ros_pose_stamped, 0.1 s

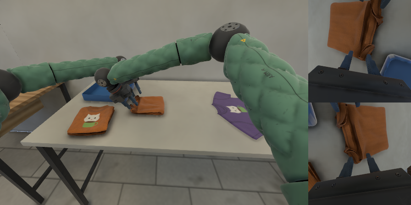R 737 97 61, 17 -51 -85, -7 -86 50, 40. L 877 84 60, -21 -42 -88, 8 89 -44, 40. Base. Camera 154 0 442, 85 -3 -53, -4 -100 0
right_pose: {position: {x: 0.7370, y: 0.0968, z: 0.0607}, orientation: {x: 0.960, y: -0.012, z: 0.089, w: 0.263}}
right_gripper: {position: 0.0396}
left_pose: {position: {x: 0.8768, y: 0.0843, z: 0.0596}, orientation: {x: -0.061, y: -0.968, z: 0.223, w: 0.095}}
left_gripper: {position: 0.0398}
base: {forward: 0.0000, left: 0.0000, turn_left: 0.000}

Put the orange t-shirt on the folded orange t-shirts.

right_pose: {position: {x: 0.7368, y: 0.1005, z: 0.0755}, orientation: {x: 0.964, y: -0.014, z: 0.092, w: 0.249}}
left_pose: {position: {x: 0.8769, y: 0.0883, z: 0.0746}, orientation: {x: -0.060, y: -0.971, z: 0.211, w: 0.095}}
base: {forward: 0.0000, left: 0.0001, turn_left: 0.000}
